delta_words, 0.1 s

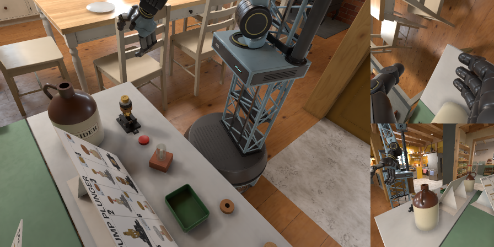R -193 479 953, -41 81 41, 72 57 -40, 105, tips 0 -69 176, 30 59 178, 0 59 178, -30 59 178. Camera 767, 5 72 69, 100 -7 0

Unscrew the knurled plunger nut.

R left 1 down 8 near 29 tipnear 10 cw 14 tipleft 4 close 18t500509500i500489500m500489500r500489500
